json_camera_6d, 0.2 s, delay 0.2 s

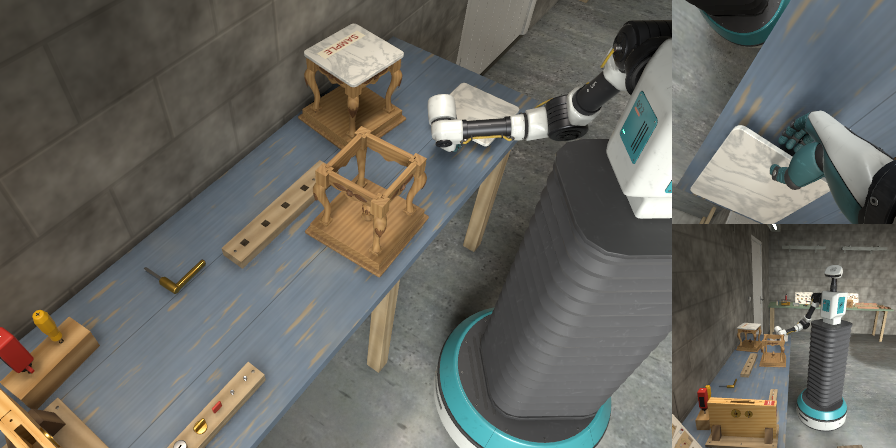R 377 -269 1762, 57 -31 76, -25 82 52, 34, tips 15 22 125, 21 71 125, 4 71 125, -12 71 122, -27 74 109. Base. Camera 1268, 0 -62 -79
{"arm": {"position": [0.377, -0.269, 1.762], "rotation": [0.781, 0.487, -0.390, -0.249, 0.816, 0.521], "gripper": 0.034, "thumb": [0.015, 0.022, 0.125], "index": [0.021, 0.071, 0.125], "middle": [0.004, 0.071, 0.125], "ring": [-0.012, 0.071, 0.122], "little": [-0.027, 0.074, 0.109]}, "base": [0.000, 0.000, 0.000]}

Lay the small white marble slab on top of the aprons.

{"arm": {"position": [0.403, -0.294, 1.781], "rotation": [0.782, 0.488, -0.388, -0.251, 0.816, 0.520], "gripper": 0.033, "thumb": [0.015, 0.023, 0.124], "index": [0.021, 0.070, 0.125], "middle": [0.004, 0.071, 0.125], "ring": [-0.012, 0.072, 0.122], "little": [-0.027, 0.075, 0.109]}, "base": [0.000, 0.000, 0.000]}
